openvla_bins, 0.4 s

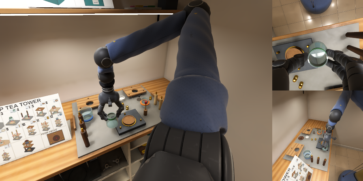R -148 150 740, -1 85 53, -98 10 -18, 44, tips 0 -35 176, 15 31 178, -15 31 178. Base. Head -62 32. Camera 1482, 0 -85 -53

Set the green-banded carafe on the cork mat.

159 110 144 127 126 127 48 128 128 128 128 128 128 128 128 128 128 128 128 128 128
